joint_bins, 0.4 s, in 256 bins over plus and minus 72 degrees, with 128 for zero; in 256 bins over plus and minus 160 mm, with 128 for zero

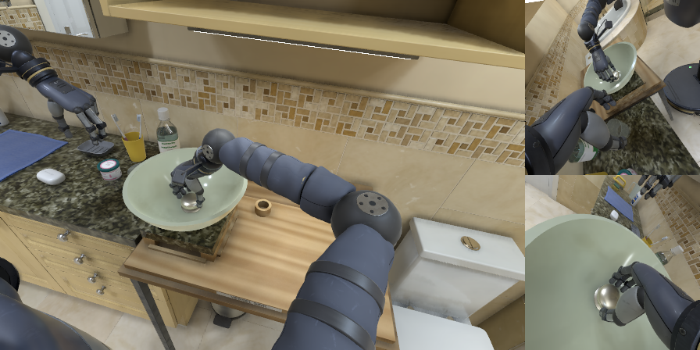R joints 98 8 -94 88 102 -51 -7, 467 151 1004, 1 -2 -100, 9 100 -2, 53, tips 16 14 124, 21 81 126, 4 82 126, -13 75 122, -27 77 109. L joints 111 84 -84 92 127 -98 -55, 411 424 1134, 0 0 -100, -27 96 0, 65, tips 15 -7 125, 24 -86 126, 6 -87 126, -10 -40 66, -21 -39 60. Torso joints 666. Camera 107 -207 1481, 72 31 -62, 44 -89 7

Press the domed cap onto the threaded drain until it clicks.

130 128 131 127 130 125 128 160 128 126 128 128 129 128 128 129 128 128 134 128 128 134 128 128 128 128 128 128 128 128 172 128 128 128 128 128 128 128 128 128 128 128 128 128 128 128 128
